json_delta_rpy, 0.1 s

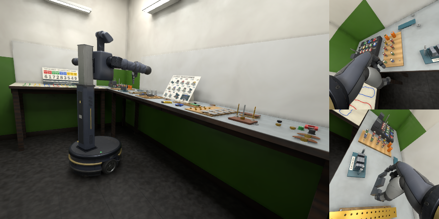R 546 18 994, 1 2 -100, 61 79 2, 54, tips 15 2 125, 15 96 126, 7 45 63, -10 42 56, -22 42 51. L 456 395 1028, 0 0 -100, -99 -14 0, 19, tips 15 -23 124, 15 -71 125, 7 -44 75, -10 -40 66, -22 -39 60. Base. Camera -948 -1437 1025, 83 52 -19, 54 -84 8

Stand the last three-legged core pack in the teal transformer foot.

{"right": {"position": {"x": -0.7, "y": 27.0, "z": 3.8}, "rotation": {"roll": 0.0, "pitch": 0.0, "yaw": 4.9}, "grip": 0.41}}
